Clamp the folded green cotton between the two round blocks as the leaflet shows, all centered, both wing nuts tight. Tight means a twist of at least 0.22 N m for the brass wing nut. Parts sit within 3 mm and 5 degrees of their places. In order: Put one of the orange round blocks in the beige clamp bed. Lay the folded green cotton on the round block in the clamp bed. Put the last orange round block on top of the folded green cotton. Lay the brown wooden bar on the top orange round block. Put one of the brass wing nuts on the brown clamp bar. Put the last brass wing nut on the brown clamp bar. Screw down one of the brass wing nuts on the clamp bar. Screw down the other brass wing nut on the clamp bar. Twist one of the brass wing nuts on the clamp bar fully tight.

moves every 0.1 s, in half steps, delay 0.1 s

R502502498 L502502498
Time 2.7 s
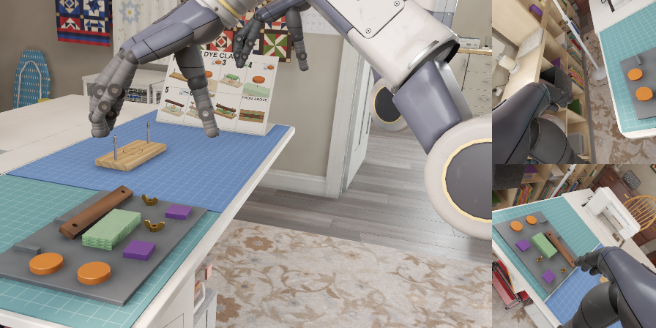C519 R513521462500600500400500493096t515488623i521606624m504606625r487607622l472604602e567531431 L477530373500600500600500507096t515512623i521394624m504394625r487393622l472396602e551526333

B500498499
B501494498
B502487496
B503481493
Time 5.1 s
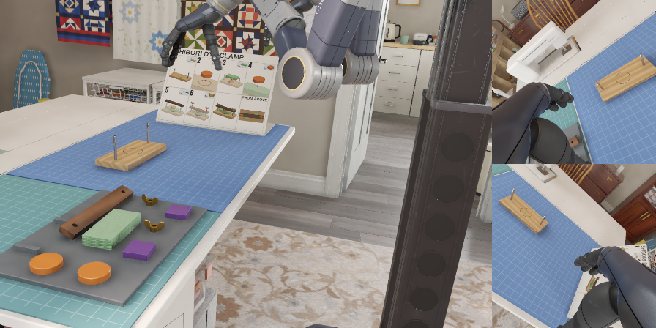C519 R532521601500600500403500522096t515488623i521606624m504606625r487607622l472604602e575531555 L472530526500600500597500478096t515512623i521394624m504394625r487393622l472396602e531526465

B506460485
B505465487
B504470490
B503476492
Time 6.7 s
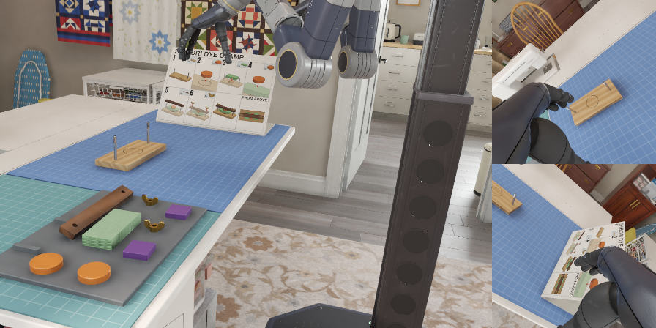C519 R540521625500600500404500528096t515488623i521606624m504606625r487607622l472604602e580531577 L476530553500600500596500472096t515512623i521394624m504394625r487393622l472396602e531526490

R503510496e498508512 L502510498e495506505
R502522498e497520514 L502522498e495518505
R500534498e499532514 L500532498e495530505
R500542498e500538510 L500542498e497538504
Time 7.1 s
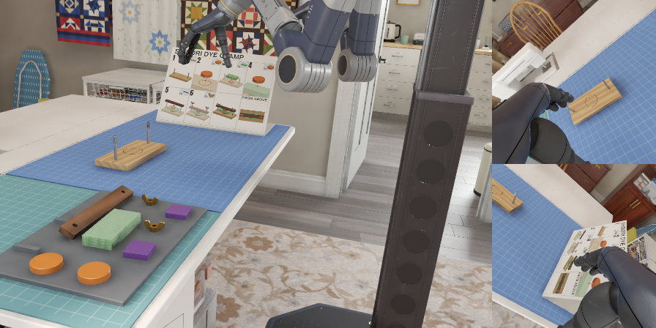C519 R540524625500600500404500528096t515488623i521606624m504606625r487607622l472604602e580533576 L476534553500600500596500472096t515512623i521394624m504394625r487393622l472396602e531528490

R502550498e500540500 L500552498e500540500
R502550498e500540500 L503550496e500540500
R503544496e498540508 L503542496e497538504
R503542496e498540512 L502540498e495538505
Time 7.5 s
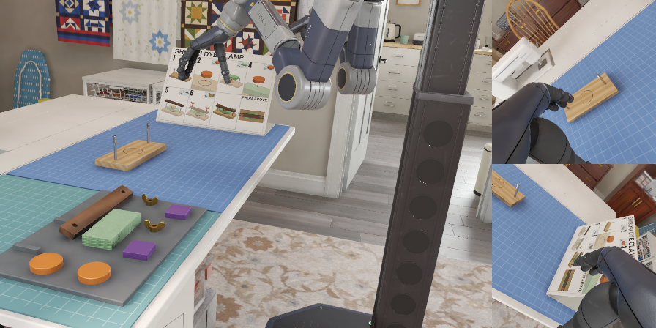C519 R540536625500600500404500528096t515488623i521606624m504606625r487607622l472604602e580544575 L476545553500600500596500472096t515512623i521394624m504394625r487393622l472396602e532540489

R500542498e498540512 L500542498e495538505
R500542498e500540512 L500542498e495538503
R500542498e500540510 L500542498e495538503
R503540496e497540514 L503540496e495538505
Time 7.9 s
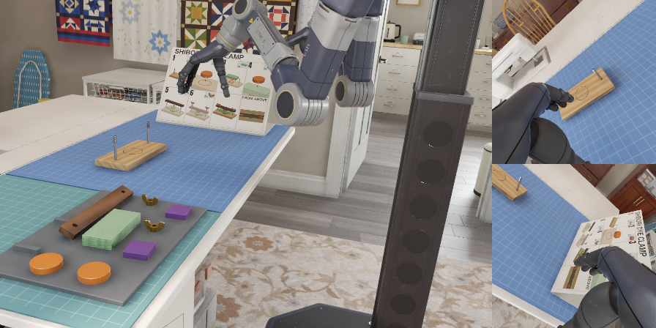C519 R540545625500600500404500528096t515488623i521606624m504606625r487607622l472604602e580553574 L476554553500600500596500472096t515512623i521394624m504394625r487393622l472396602e532549489

R503542496e498540512 L503542496e497540505
R500542498e500540512 L502542498e497538505
R500540498e499540514 L500540498e495536505
R502540498e497540514 L500540498e495536505
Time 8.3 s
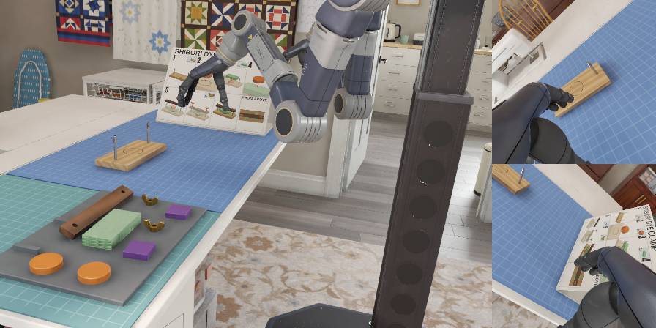C519 R540554624500600500404500528096t515488623i521606624m504606625r487607622l472604602e580562575 L476563553500600500596500472096t515512623i521394624m504394625r487393622l472396602e532558489

R502542498e498540512 L500542498e495538505
R500542498e500540512 L502542498e495538505
R500538498e499540516 L502538498e494538507
R502530498e497540524 L500530498e490536510
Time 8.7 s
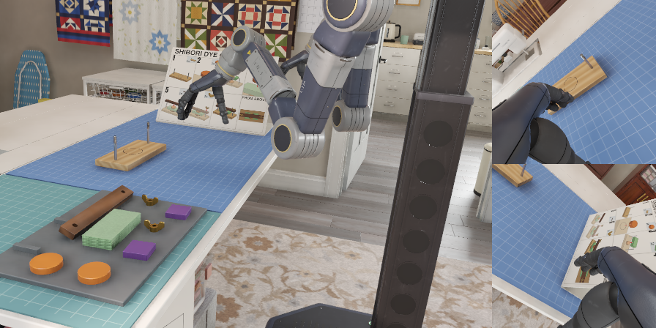C519 R540563625500600500404500528096t515488623i521606624m504606625r487607622l472604602e580571575 L476572553500600500596500472096t515512623i521394624m504394625r487393622l472396602e532567489

R503520496e497528524 L500520498e490524510
hold
hold
hold
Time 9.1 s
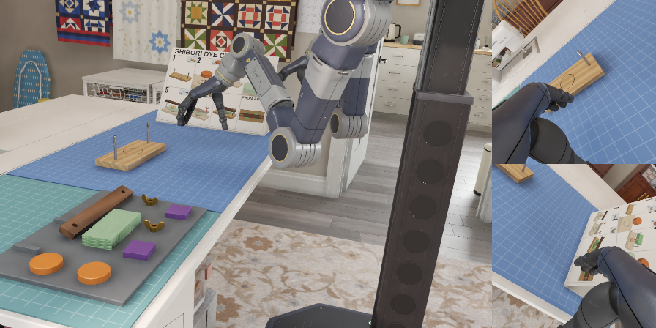C519 R540565624500600500404500528096t515488623i521606624m504606625r487607622l472604602e580575577 L476574553500600500596500472096t515512623i521394624m504394625r487393622l472396602e531570490

R500504498
hold
hold
Lr500502501
Li501500500m501500500r500525500l501510505
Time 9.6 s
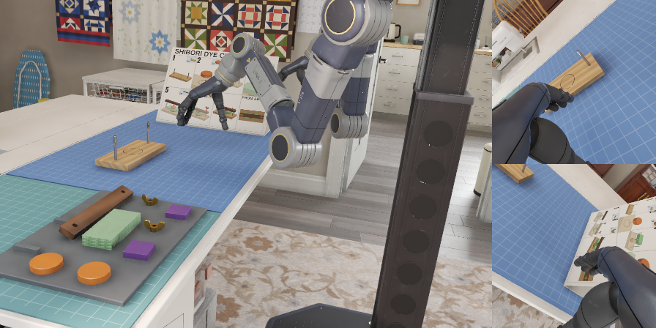C519 R540565625500600500404500528096t515488623i521606624m504606625r487607622l472604602e580575577 L476574553500600500596500472096t515512623i521394624m504394625r487393622l472396602e531570490

Li502500500m502500500r501555484l504540505
Li502500500r502559458l507562483
Lr502537446l506551456
Lr501512463l503523457
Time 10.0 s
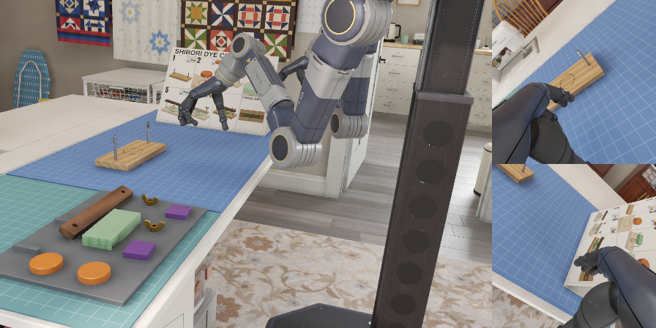C519 R540565625500600500404500528096t515488623i521606624m504606625r487607622l472604602e580575577 L476574553500600500596500472096t515512623i523395624m506394625r489456592l478452597e531570490

Ll500501477
Lr500499497l500499494
Ll501500498
Ri499500500m500492500r500498500 Ll501500498
Ri497500500m500470494r500475500l501490505 Ll500499497
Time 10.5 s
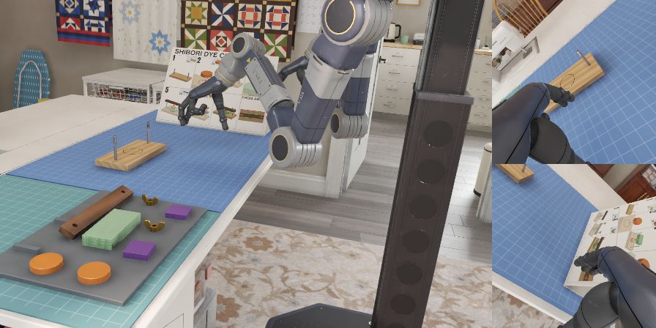C519 R540565624500600500404500528096t515488623i521606624m504606625r487607622l472604602e580575577 L476574553500600500596500472096t515512623i523394624m506394625r490460567l479462562e531570490

Ri495500500m501447474r501445484l504460505 Ll500500498
Ri495500500m502450454r502442458l507438483
Rm502472458r502464447l506449456
Rr501489464l503477457
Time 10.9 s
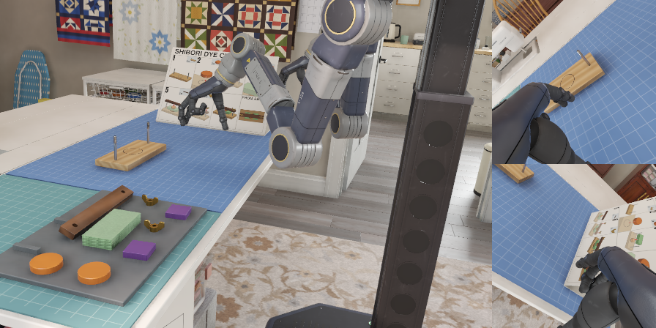C519 R540565625500600500404500528076t515488623i516605624m505552599r488551604l476561606e580575577 L476574553500600500596500472096t515512623i523394624m506394625r490460567l478461560e531570490

Rr501499486l500499477
Rm500499498r501500496l500501494
Rl501500498
Rl501500498
Rl500501497
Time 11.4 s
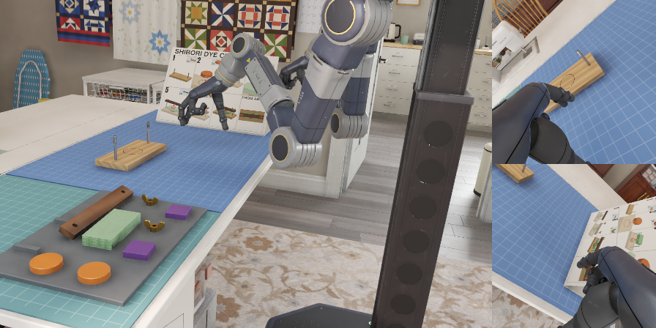C519 R540565624500600500404500528072t515488623i515605624m506543575r490541567l479538562e580575577 L476574553500600500596500472096t515512623i523394624m506394625r490460567l478461560e531570490

Rl500500498
Rl500500499
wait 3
L498502481t500494501i500510501m500507500
L494504462t500488501i500515501m500512500
L490506439t500487501i501513500m500512500
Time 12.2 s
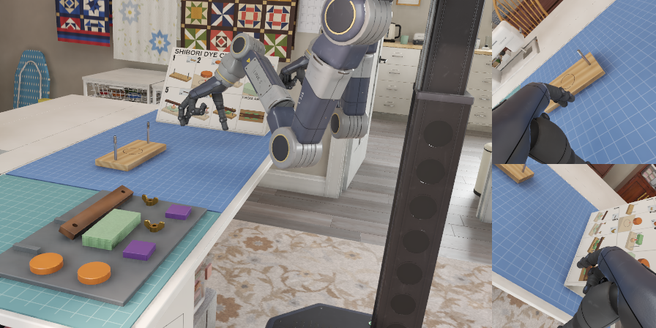C519 R540565625500600500404500528072t515488623i515605624m506543575r491540566l479539560e580575577 L475575550500600500596500472094t515509624i523401625m506398625r490460567l478461560e533571488

L486506421t500494500i501504500m500510500
L482508408t500495500i500502500m500505500
L482510400500502500500t500495500i500503500m500501500r500500499
L482510398500504500500t500484500i499509500m500505499r500500497l501499498
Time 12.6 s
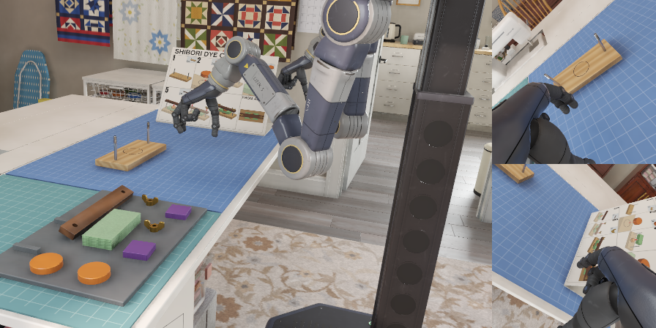C519 R540565624500600500404500528072t515488623i515605624m506543575r491540566l479539560e580575577 L472575536500600500596500472074t515499624i524409625m506409625r490460567l478461560e537573481

L480508398500504500500t500495500i500502500m500503500r500500499l500500499
L480508398500504500500t500503500i500497500m501500500r500500501
L480510398l500500501
L480510398500504500500
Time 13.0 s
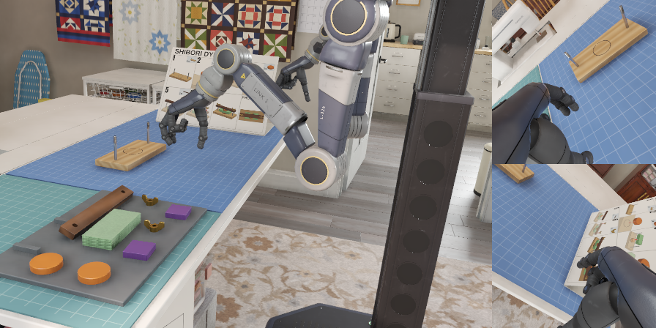C519 R540565624500600500404500528072t515488623i515605624m506543575r491540566l479539560e580575577 L467577510500600500595500469066t515493625i524412625m506411625r490460566l478461559e546575474

L480508398
L482508400498504502500
L482510400498506500500
L480510398500506500500
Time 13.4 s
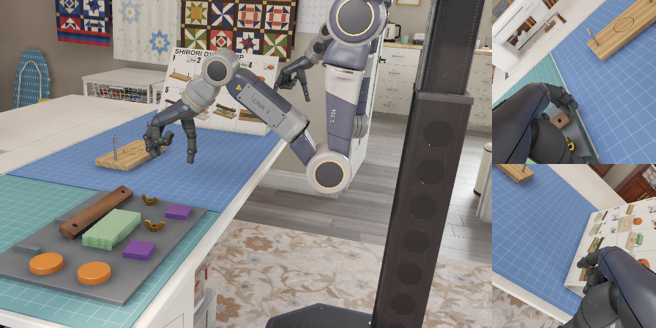C519 R540565624500600500404500528072t515488623i515605624m506543575r491540566l479539560e580575577 L462579488500600500594500466070t515495624i524411625m507410625r490460566l478461560e546575473

L480510398500504500500
L480508400500504500500
L482508400500504500500
L482508398498504502500
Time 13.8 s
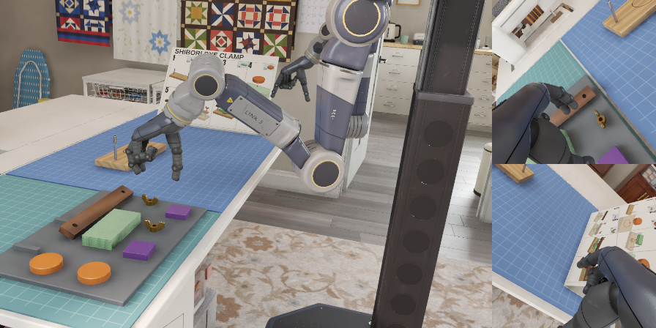C519 R540565624500600500404500528072t515488623i515605624m506543575r491541566l479539560e580575577 L458580468500600501593500463070t515495624i524411625m507410625r490460566l478461560e540574473

L480508398498504502500
L480508400500504500500
L482508400500504500500
L482508398498504500500
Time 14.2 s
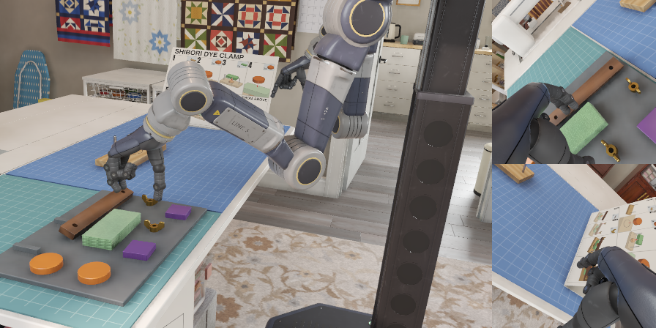C519 R540565624500600500404500528072t515488623i515605624m506543575r491541566l479539560e580575577 L453582443500600501591500459070t515495624i524411625m507410625r490460566l478461560e525571467

L482508398498504500500
L482508400
L481510402500502502500
L482516408
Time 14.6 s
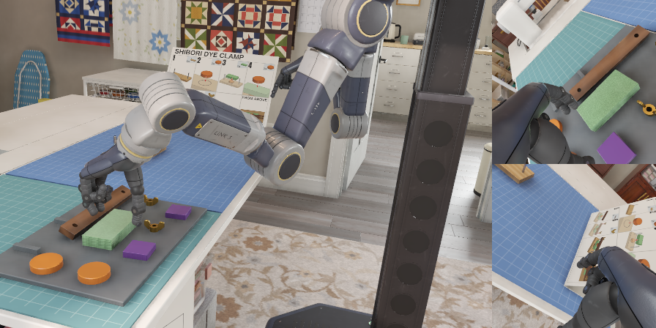C519 R540565624500600500404500528072t515488623i515605624m506543575r491540566l479539560e580575577 L449584423501600501590500457070t515495624i524411625m507410625r490460566l478461560e516566459

L486524421
L492534451498500500500
L498538481
L501524496
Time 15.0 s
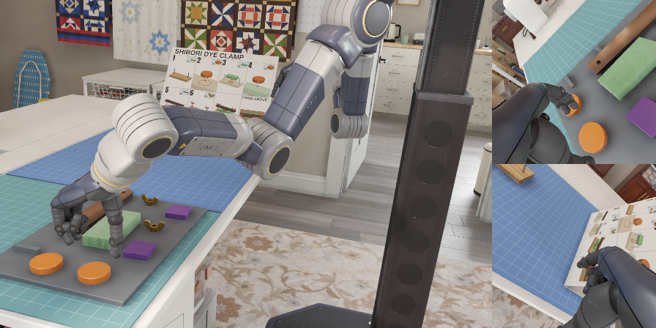C519 R540565624500600500404500528072t515488623i515605624m506543575r491540566l479539560e580575577 L445590406501600501590500456070t515495624i524411625m507410625r490460566l478461560e511560449

hold
hold
hold
hold
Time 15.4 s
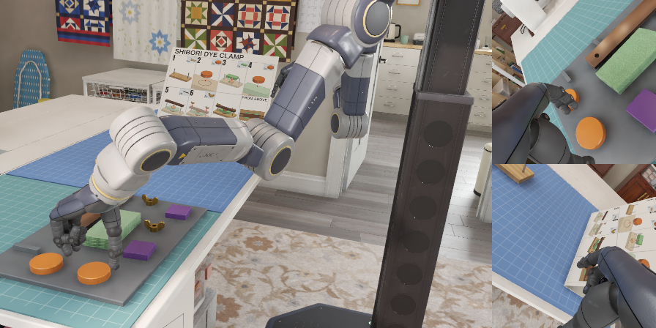C519 R540565624500600500404500528072t515488623i515605624m506543575r491541566l479539560e580575577 L445592406500600500590500456070t515495624i524411625m507410625r490460566l478461560e511560449

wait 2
L500502502t500497500i500502500m499502500
L500506502t500488500i500506500m499506500r500500498l501500498
L501510504t500495500i500503500m500502500r500500499l501500500
L501510504t500502500i500499500r501500500
L501510504500502502500i500498500r500500501l500500501
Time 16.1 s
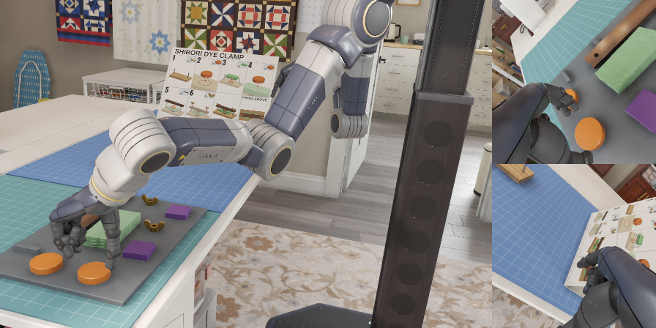C519 R540565624500600500404500528072t515488623i515605624m506543575r491540566l479539560e580575577 L445593406500600500590500456059t515488625i524415625m506414625r490460565l479461559e512561450

L501512504
L502512502
L502510500
L502510500
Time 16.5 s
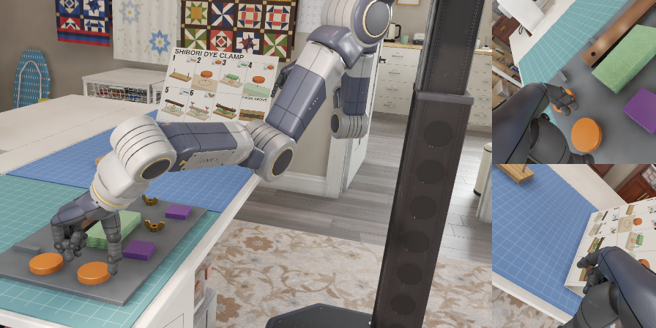C519 R540565624500600500404500528072t515488623i515605624m506543575r491540566l479539560e580575577 L445595407500600500590500456065t515493625i524413625m507413625r490460566l479461560e512561450

L502510500
L500510500
L500510500
L502510500
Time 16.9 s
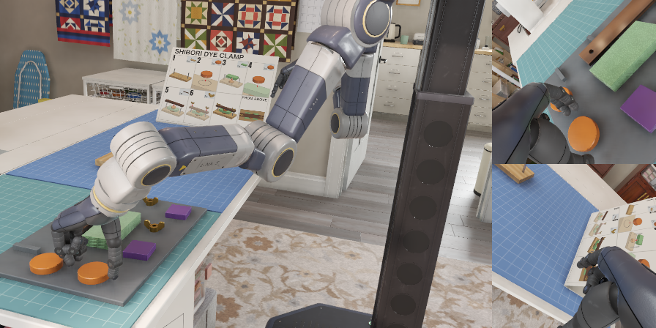C519 R540565624500600500404500528072t515488623i515605624m506543575r491541566l479539560e580575577 L445598407500600500590500456065t515493625i524413625m507413625r490460566l479461560e513561451

L502508500
L502508500
L502508500
L502508500
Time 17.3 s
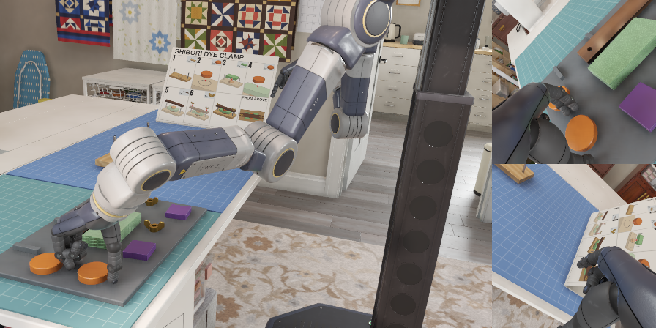C519 R540565624500600500404500528072t515488623i515605624m506543575r491540566l479539560e580575577 L445599407500600500590500456065t515493625i524413625m507413625r490460566l479461560e513562451

L502506500
L502510500
L502512500t500501500
L502502500
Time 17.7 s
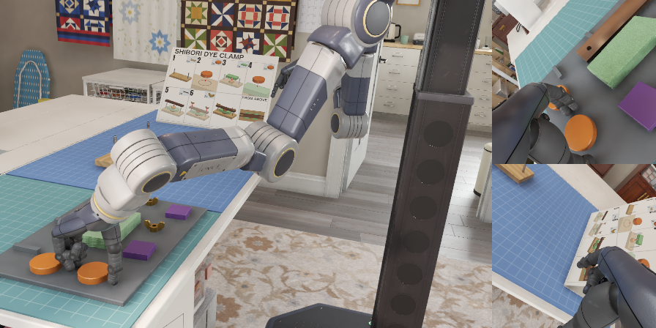C519 R540565624500600500404500528072t515488623i515605624m506543575r491540566l479539560e580575577 L445600407500600500590500456066t515494624i524413625m507413625r490460566l479461560e513562451

Lm499499501
hold
hold
hold
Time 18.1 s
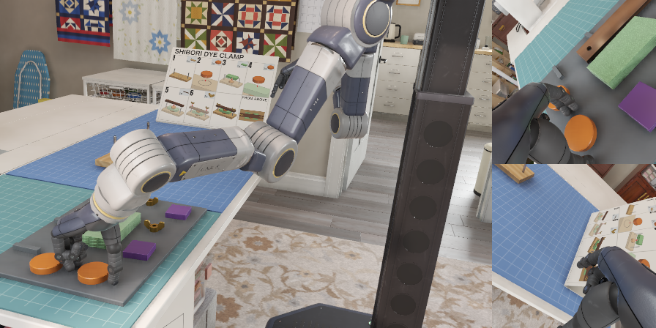C519 R540565624500600500404500528072t515488623i515605624m506543575r491540566l479539560e580575577 L445599407500600500590500456066t515494625i524413625m506413625r490460566l479461560e513562451

Lm500499500
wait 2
Lt500493500i500508500m500507500
Lt500489500i500512500m500512500
Lt500489500i500512500m500512500
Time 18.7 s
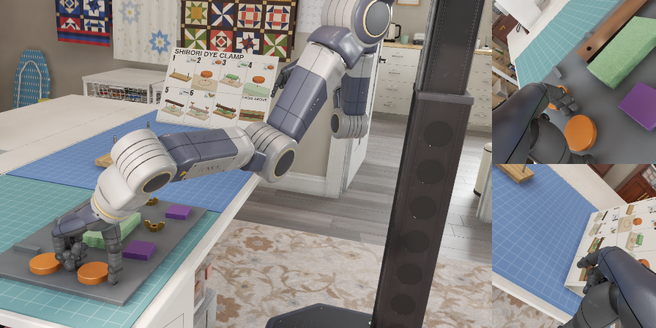C519 R540565624500600500404500528072t515488623i515605624m506543575r491540566l479539560e580575577 L445599407500600500590500456056t515490625i524420625m506419625r490460566l479461560e513562451

Lt500489500i500511500m500512500
Lt500490500i500505500m500505500
Lt500502500i500499500m500505500
Lt500496499i500502499m500501499r500500499l500500499
Lt501490498i499506498m500504498r500500497l501500497
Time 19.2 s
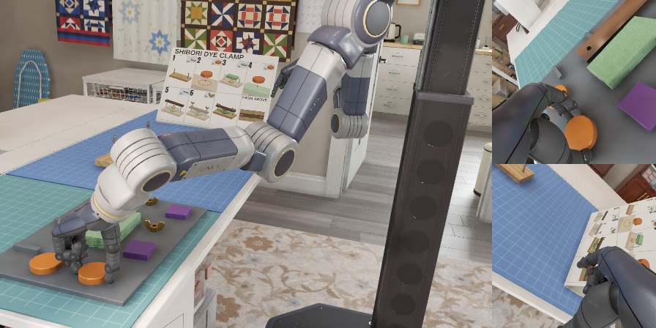C519 R540565624500600500404500528072t515488623i515605624m506543575r491540566l479539560e580575577 L445599407500600500590500456045t515487625i524427625m506428625r490460566l478461560e513562451

Lt501484498i499508499m500505498
L502498500i499506499r500500497l501499497
L502484500t501484498i499508499m500506499r500500497l501500497
L499464504m500507499l500500498
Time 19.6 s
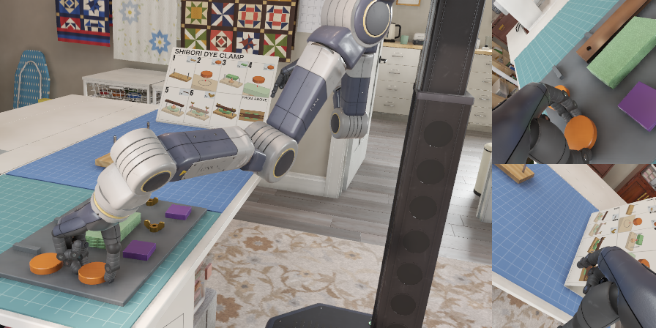C519 R540565624500600500404500528072t515488623i515605624m506543575r491540566l479539560e580575577 L445599407500600500590500456042t515485624i524428625m506428625r490460562l479460556e513562451

L498444518r500500497l500500498
L497436536m500507498l500499498
L495450564500498500500r500499497l500499498
L490470590
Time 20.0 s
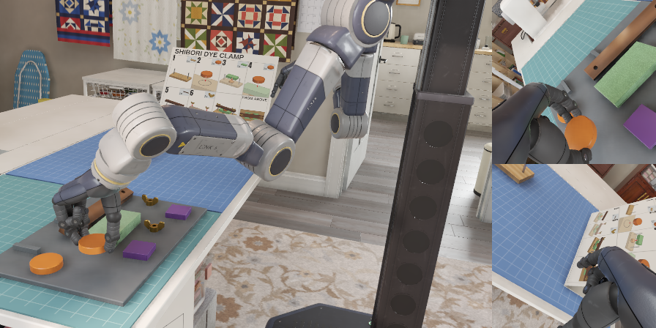C519 R540565624500600500404500528072t515488623i515605624m506543575r491540566l479539560e580575577 L444586415499600500590500456042t515485624i524428625m506428625r490460559l478460553e512562454

L489484602r500499498l500499498
L489490602500498500500
L489492602
L487490602502498500500r500499499l500499499
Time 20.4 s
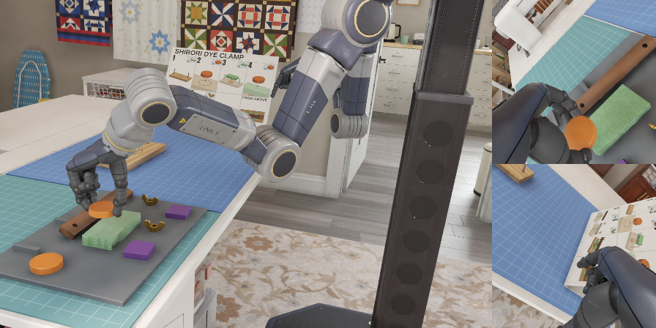C519 R540565624500600500404500528072t515488623i515605624m506543575r491541566l479539560e580575577 L441583438500600499590500457042t515485624i524428625m506428625r490459557l478459551e518567465

L487490602
L489492602500498500500
L489492602500496500500
L488490600
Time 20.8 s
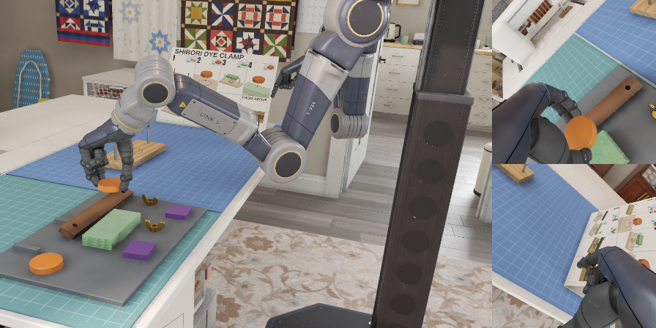C519 R540565624500600500404500528072t515488623i515605624m506543575r491540566l479539560e580575577 L438580461500600499591500459042t515485624i524428625m506428625r490458556l478458551e522569472

L488490600502498500500
L490492600
L489490602500498500500
L487490602
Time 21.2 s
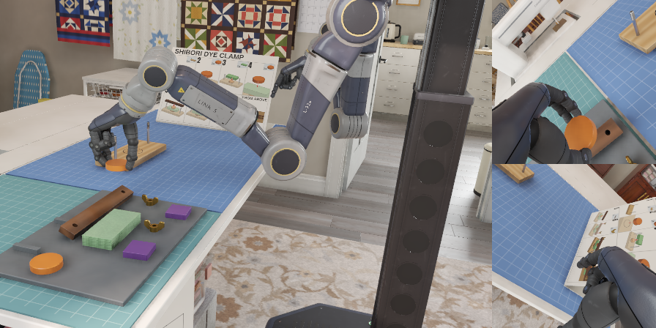C519 R540565624500600500404500528072t515488623i515605624m506543575r491540566l479539560e580575577 L435578483500600500592500461042t515485624i524428625m506428625r490458556l478458551e522569476

L487490602500498500500
L490492600502496500500
L490492600
L488494600500498502500
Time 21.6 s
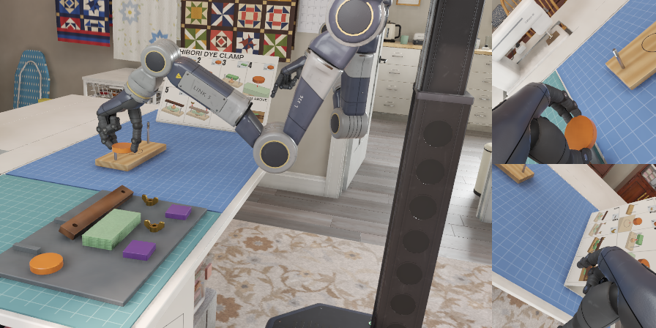C519 R540565624500600500404500528072t515488623i515605624m506543575r491541566l479539560e580575577 L432576506500600500593500463042t515485624i524428625m506428625r490458556l478458551e519567482

L487496602500498502500
L489498602500498500500
L490500600500498500500
L488500600
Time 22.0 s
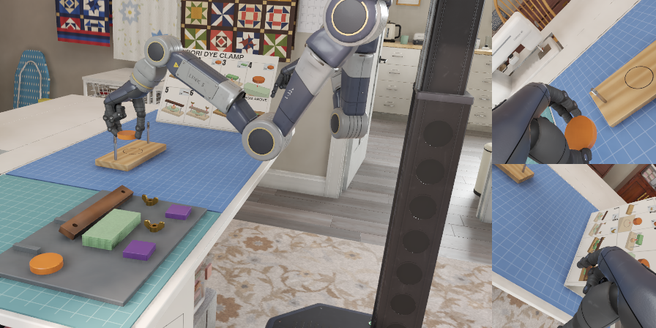C519 R540565624500600500404500528072t515488623i515605624m506543575r491540566l479539560e580575577 L429575529500600499593500464042t515485624i524428625m506428625r490458556l478458551e514563490

L489500602502498500500
L490502600
L489508592
L491512582
